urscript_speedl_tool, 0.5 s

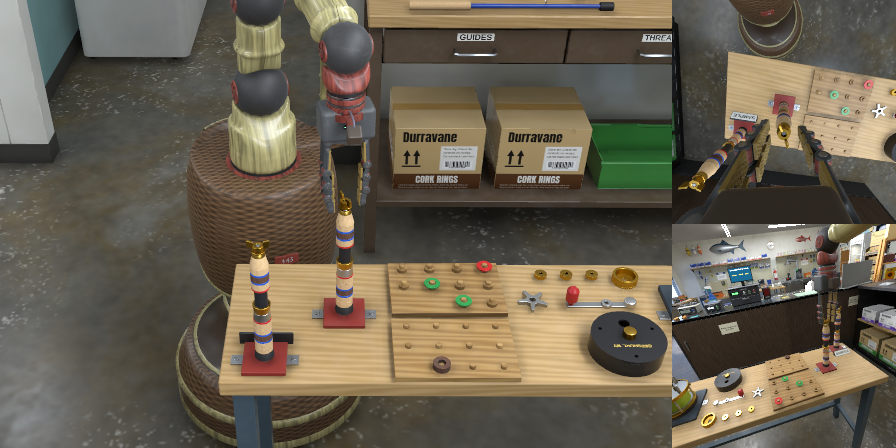R 19 871 1282, 0 100 -1, 98 0 20, 45. Base. Camera 1153, 0 59 81, 100 0 0

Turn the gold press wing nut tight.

speedl(in_tool([0.000, 0.000, 0.000, 0.00, 0.00, 0.00]), a=5)
rq_move(238)
set_base([0.000, 0.000, 0.000])
